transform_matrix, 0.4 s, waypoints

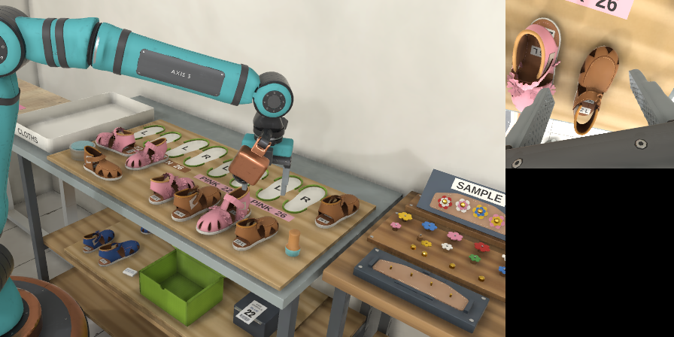R 581 -459 125, 0 0 -100, 58 -81 0, 80. Base. Camera -169 -1122 675, 65 61 -45, 71 -71 7
matrix: 0.815 0.580 -0.002 0.581 0.580 -0.815 -0.003 -0.459 -0.003 0.002 -1.000 0.125; gripper: 0.080
base: 0.000 0.000 0.000

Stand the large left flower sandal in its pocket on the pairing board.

matrix: 0.998 0.063 0.002 0.591 0.063 -0.998 0.003 -0.393 0.002 -0.003 -1.000 0.126
